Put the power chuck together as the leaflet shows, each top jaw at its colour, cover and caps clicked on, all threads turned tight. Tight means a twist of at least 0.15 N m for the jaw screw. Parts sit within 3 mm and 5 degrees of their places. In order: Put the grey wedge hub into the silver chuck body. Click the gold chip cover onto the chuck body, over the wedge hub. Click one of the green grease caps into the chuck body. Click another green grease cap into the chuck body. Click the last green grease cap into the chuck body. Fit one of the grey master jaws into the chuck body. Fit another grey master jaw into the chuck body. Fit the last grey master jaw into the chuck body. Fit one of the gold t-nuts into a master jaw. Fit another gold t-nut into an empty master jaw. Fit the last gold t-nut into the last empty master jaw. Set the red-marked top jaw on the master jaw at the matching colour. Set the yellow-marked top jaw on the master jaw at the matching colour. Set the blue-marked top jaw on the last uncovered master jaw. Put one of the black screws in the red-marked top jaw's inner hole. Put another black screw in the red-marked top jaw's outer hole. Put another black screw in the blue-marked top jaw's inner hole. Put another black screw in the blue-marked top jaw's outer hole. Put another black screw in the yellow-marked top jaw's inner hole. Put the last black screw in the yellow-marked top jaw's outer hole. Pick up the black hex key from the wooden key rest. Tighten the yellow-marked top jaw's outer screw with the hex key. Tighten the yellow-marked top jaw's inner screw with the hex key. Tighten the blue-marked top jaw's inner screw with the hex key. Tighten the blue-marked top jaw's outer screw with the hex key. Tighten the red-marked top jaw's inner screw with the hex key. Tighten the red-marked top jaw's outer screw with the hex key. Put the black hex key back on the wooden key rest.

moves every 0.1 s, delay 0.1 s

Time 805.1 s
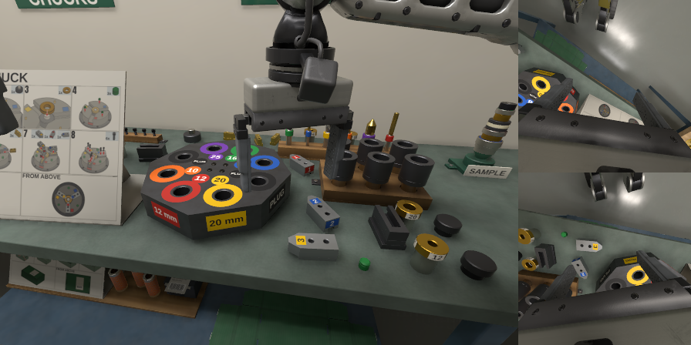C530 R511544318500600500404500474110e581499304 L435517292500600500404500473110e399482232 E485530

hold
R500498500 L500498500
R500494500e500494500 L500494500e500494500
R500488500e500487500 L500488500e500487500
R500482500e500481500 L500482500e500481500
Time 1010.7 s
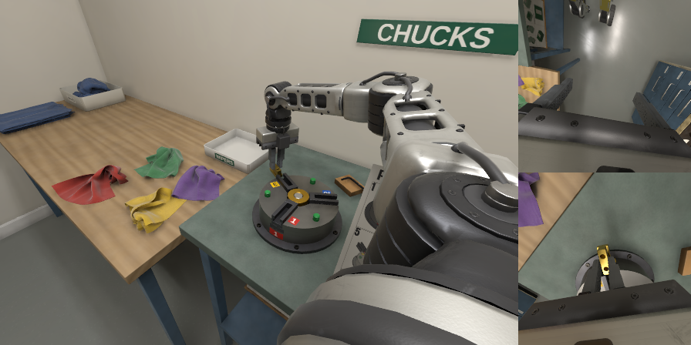C535 R513603401500600500592500540014e557534345 L410515238500600500440500420110e418480169 E447536

hold
R500499500
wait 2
R501499498
R503499497499500500500
R503499496
R502499497
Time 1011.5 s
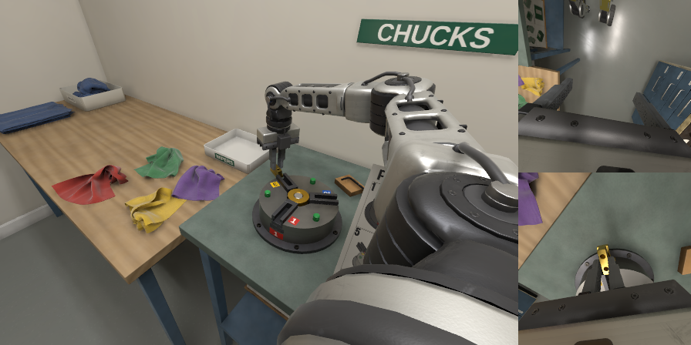C535 R514603400500600500592500540014e558534344 L410515238500600500440500420110e418480169 E447536

R501500497
R501500497
R501500497
hold
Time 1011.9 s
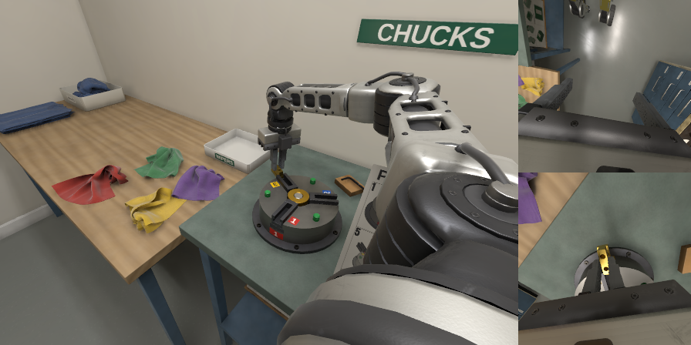C535 R514603399500600500592500540014e559534344 L410515238500600500440500420110e418480169 E447536

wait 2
R501501498
hold
R500500497
hold
R500499497
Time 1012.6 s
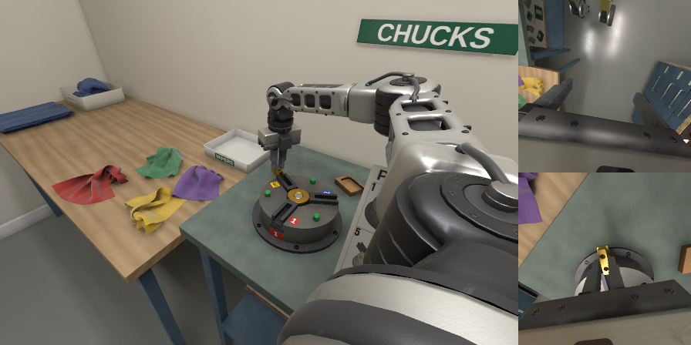C535 R514603399500600500592500540014e559534344 L410515238500600500440500420110e418480169 E447536

R501498498
R502498498
hold
R502500499
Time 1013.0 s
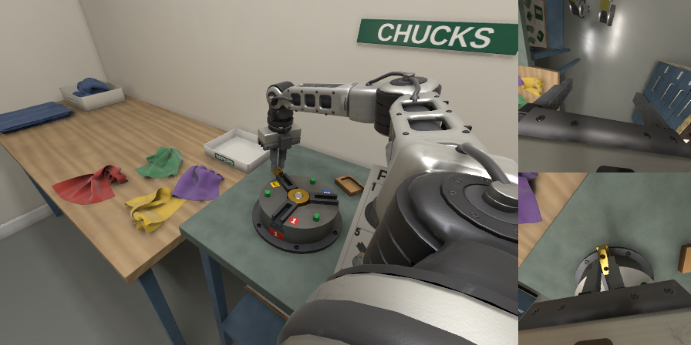C535 R514602399499600500592500540014e560534344 L410515238500600500440500420110e418480169 E447536

R502501499
hold
R501502498
hold
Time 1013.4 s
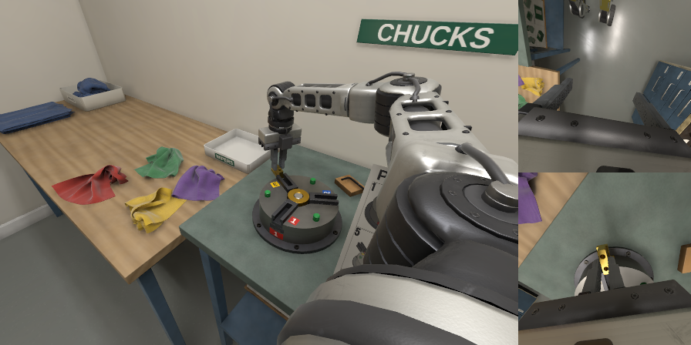C535 R515602399499600500592501540014e559534344 L410515238500600500440500420110e418480169 E447536

hold
hold
R503500494
R505500488
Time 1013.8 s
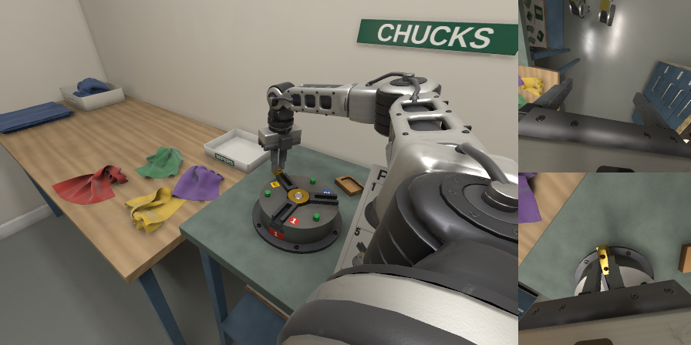C535 R515603399500600500592501540014e559534344 L410515238500600500440500420110e418480169 E447536

R507500484
R507499484
R507499484
R507500483
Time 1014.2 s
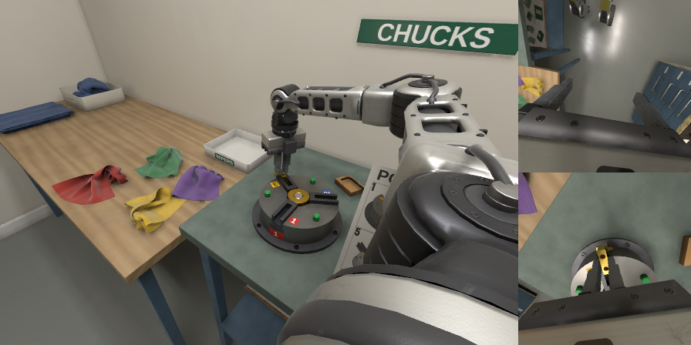C535 R517603392500600500592500539014e565534341 L410515238500600500440500420110e418480169 E447536

R507499484
R505499487
R504499491
R503499494
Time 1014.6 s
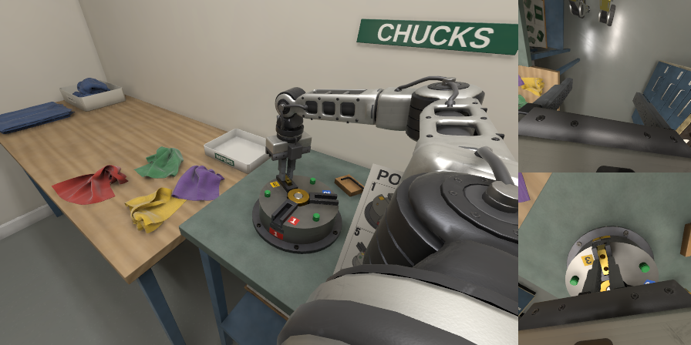C535 R520603386500600499592500540014e571535338 L410515238500600500440500420110e418480169 E447536

R502499496
hold
hold
hold
R500500499500500500510
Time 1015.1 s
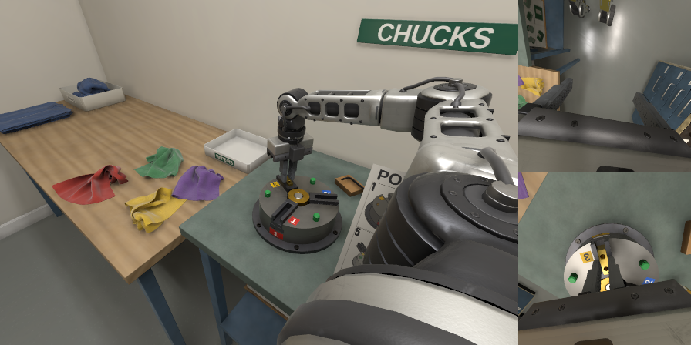C535 R520603385500600499592500540014e573535337 L410515238500600500440500420110e418480169 E447536

R500500499500500500508
R500499500
hold
hold
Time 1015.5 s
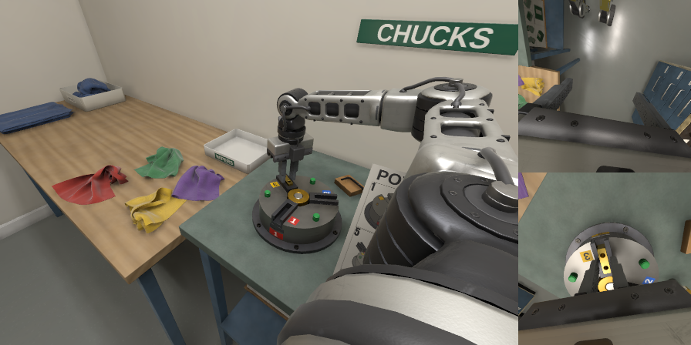C535 R520603385500600500592500540022e573535337 L410515238500600500440500420110e418480169 E447536

hold
R501491500500501500500
R505482500500504500505
R517484499501514500500
R530493497502525500505
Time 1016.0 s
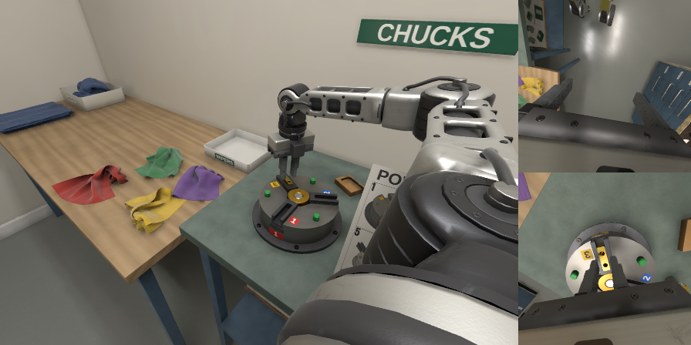C535 R521599385500600500593500537026e574535337 L410515238500600500440500420110e418480169 E447536

R540500496502532500500
R544503496502535500504e525505476
R544503495502536500500
R543503494502536500504
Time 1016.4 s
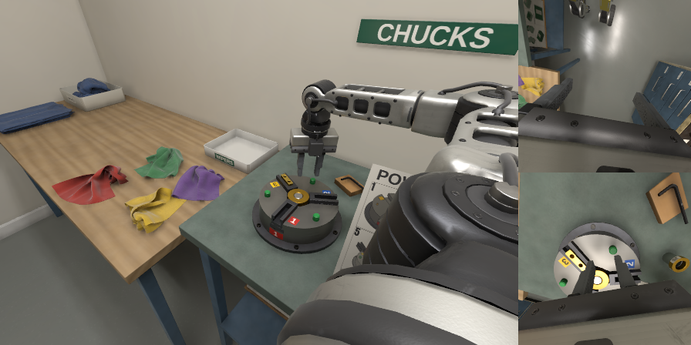C535 R537597384500600503600500495035e584535329 L410515238500600500440500420110e418480169 E447536

R544504494502536501500
R544505494503536501503e519504475
R544505493503536501500e518506474
R543506492503536502500e516504475
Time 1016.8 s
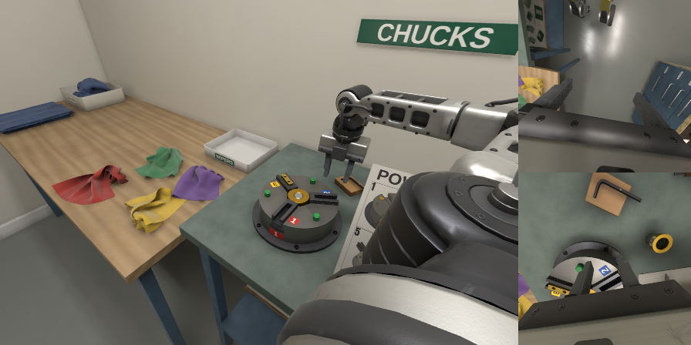C535 R558600381502600506579503439042e595538315 L410515238500600500440500420110e418480169 E447536

R543506491503537502500e515505473
R542506491503536502500
R539506492503533502500
R535505493502529502500
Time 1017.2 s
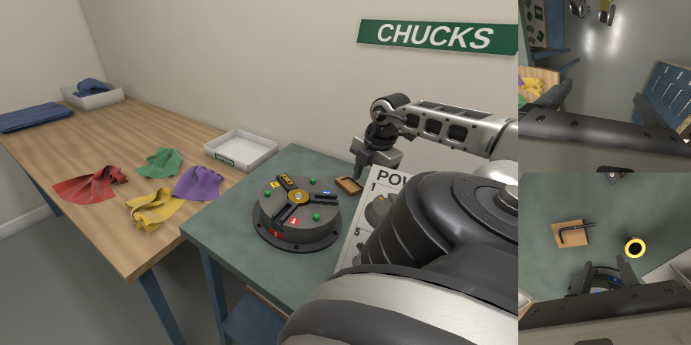C535 R574602378502600509542508410042e600539307 L410515238500600500440500420110e418480169 E447536

R526503494502522502500
R517502496502515501500
R508501499501507500500
R503501500500502500500
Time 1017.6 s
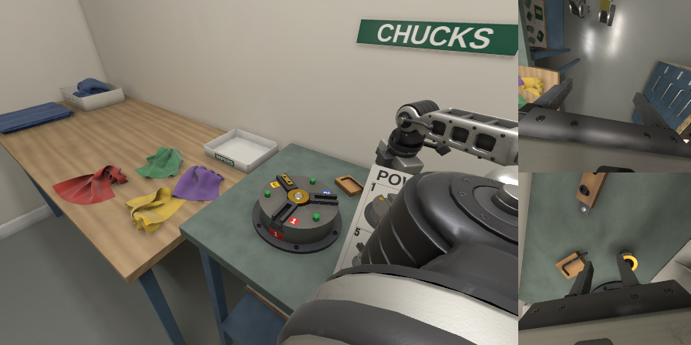C535 R586603375503599512509511401042e603539300 L410516238500600500440500420110e417480169 E447536

R500500500
hold
B499500500
B492500500
B479500501
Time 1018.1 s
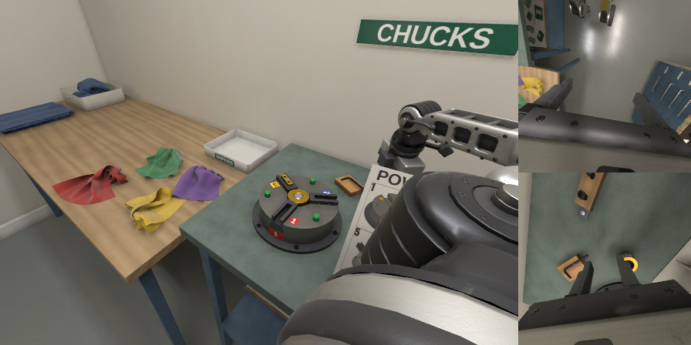C535 R586604375503599512507511401042e603539300 L410516238500600500440500420110e418480169 E447536

B464500501
B451500501
B443500502
B440500502
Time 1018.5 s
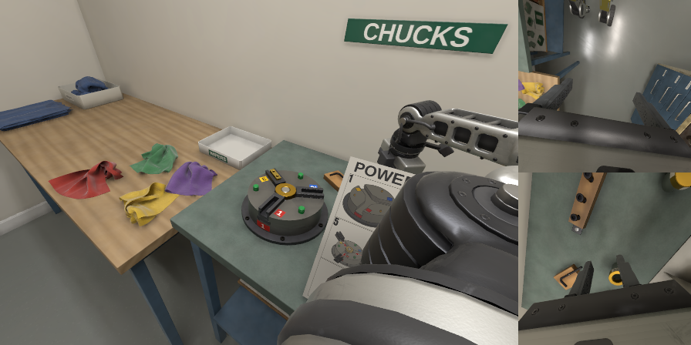C535 R586604375503599511507511401042e603539300 L410516238500600500440500420110e418480169 E447536

B442500502
B448500502
B457500502
B469500501
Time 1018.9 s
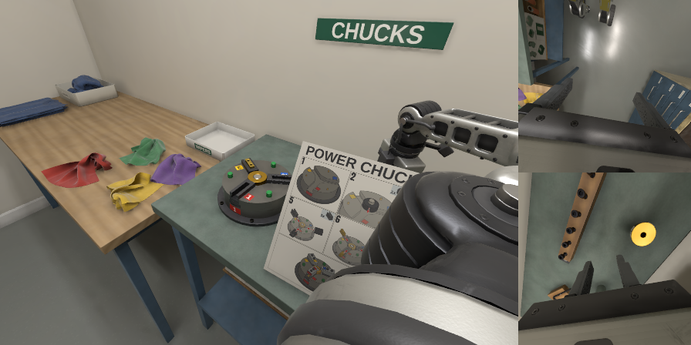C535 R586604376503599512507512401042e604539299 L410515238500600500440500420110e419480168 E447536

B484500500
B492500500
B486500500
B472500499
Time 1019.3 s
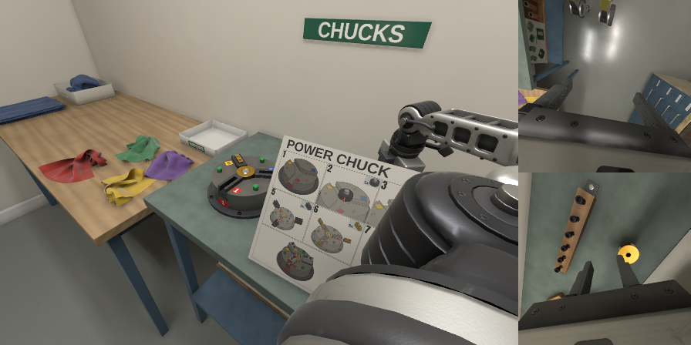C535 R586604375503599512507511401042e603539300 L410516238500600500440500420110e418480169 E447536

B457500499
B446500499
B440500499
B440500498
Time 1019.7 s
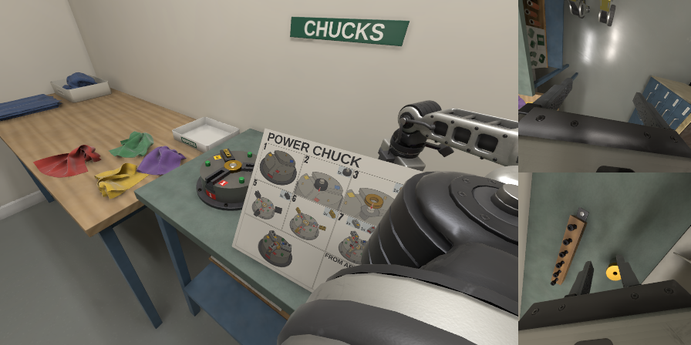C535 R586604375503599512507511401042e603539300 L410516238500600500440500420110e418480169 E447536

B444500498
B452500499
B464500500
B478500500
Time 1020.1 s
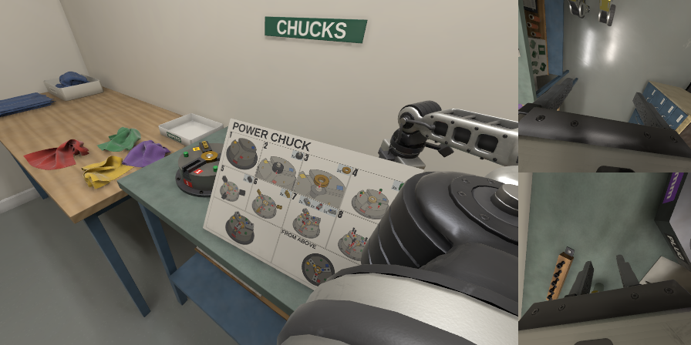C535 R586604376503599512507512401042e602539300 L410515238500600500440500420110e417480169 E447536

hold
hold
hold
hold
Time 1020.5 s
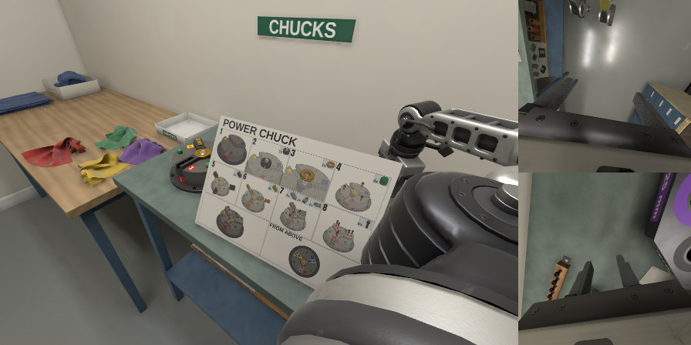C535 R586604375503599512507511401042e603539300 L410516238500600500440500420110e418480169 E447536

hold
hold
hold
R508501499501507501500
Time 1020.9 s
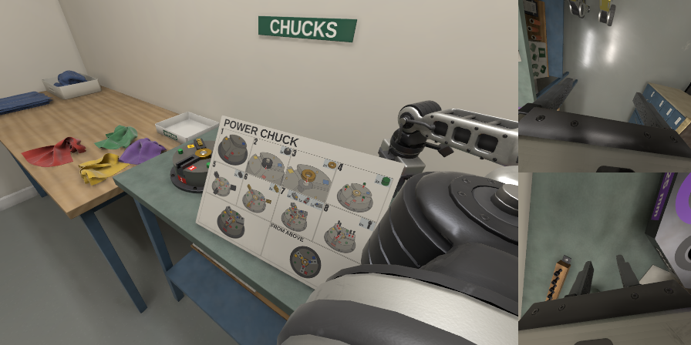C535 R586604375503599512507511401042e603539300 L410516238500600500440500420110e417480169 E447536

R518503498501515502500
R529505497502524503500
R537506497503531503500e503507489
R544506496504536504500e503509488
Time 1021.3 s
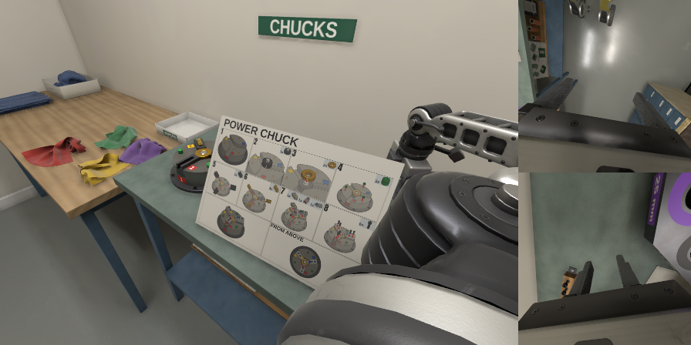C535 R593605375503599513486513402042e603540298 L410516238500600500440500420110e418480169 E447536

R546507495504538505500e502508489
R547507494504539505500e501508491
R547507494504538505500
R547507493504538506500
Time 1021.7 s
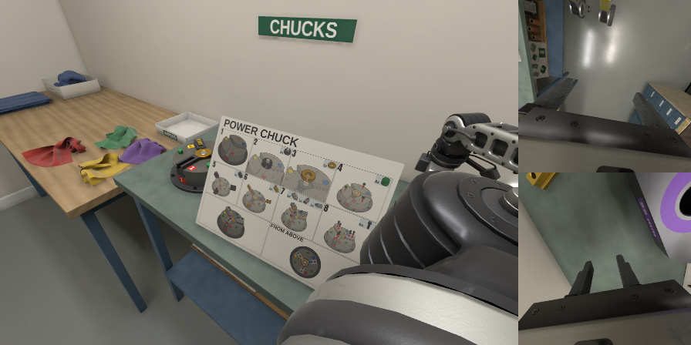C535 R612608373504599516436515425042e604544293 L410516238500600500440500420110e417480169 E447536

R547507492505538506500
R547507492505538506500
R546507491504538506500e497510506
R543507492504536507500
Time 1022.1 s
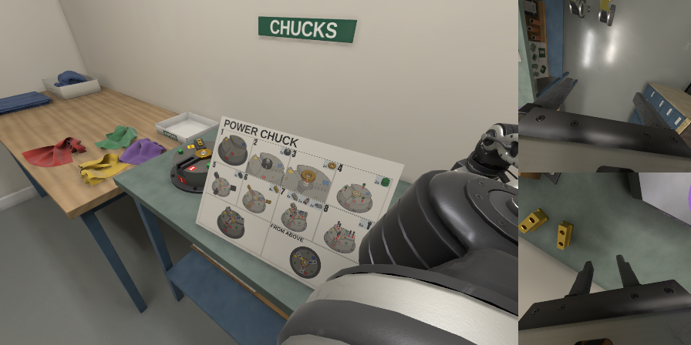C535 R633611370505598520404510473042e604547293 L410516238500600500440500420110e417480169 E447536

R540506492504533506500
R531504493503525504500
R520503495502516503500
R510501498501508501500
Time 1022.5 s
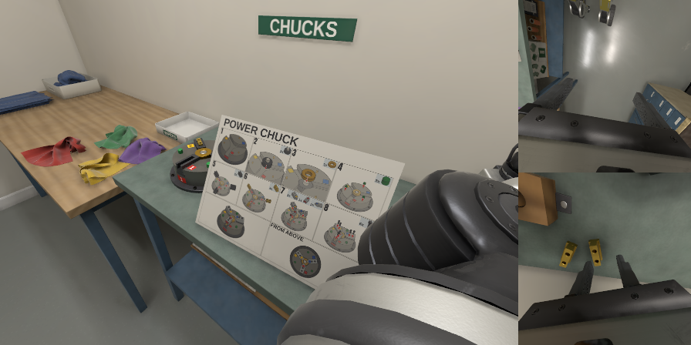C535 R649613366506597522402501520042e602549298 L410515238500600500440500420110e418480169 E447536

R503501499
hold
hold
hold
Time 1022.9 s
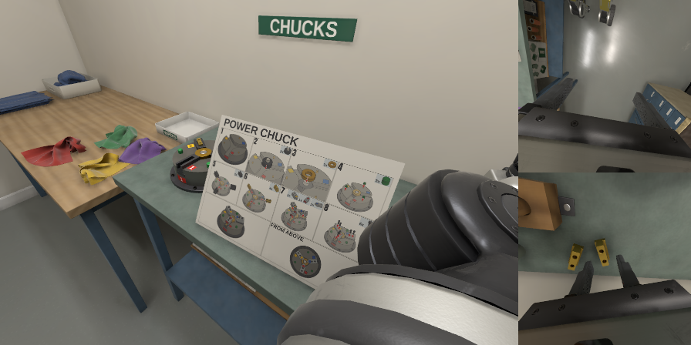C535 R652613366507597523404500527042e601549300 L410515238500600500440500420110e418480169 E447536

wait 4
R500500501
hold
hold
hold
R500505500500500500490
